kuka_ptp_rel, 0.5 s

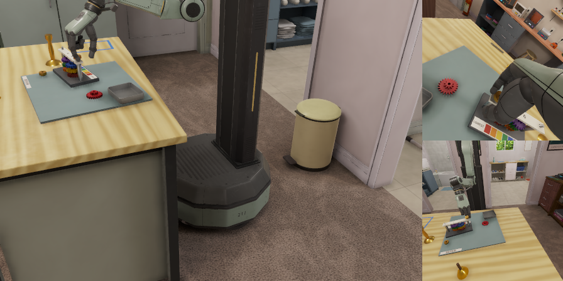R joints 14 1 109 18 -78 -23, 559 -34 869, -1 6 -100, 98 19 0, 19, tips 20 30 148, 20 84 150, 8 52 90, -14 49 79. Torso joints 706. Base. Camera 821 1521 1418, -40 -75 -52, -89 45 2

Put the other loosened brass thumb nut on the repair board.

PTP_REL {A1 0.92, A2 3.25, A3 -3.67, A4 0.48, A5 0.19, A6 -1.02}
GRIP(17.6)
SET_index({index_x -0.8, index_y 3.9, index_z 0.7})
SET_base({forward -0.3, left 0.0, turn_left 0.01})
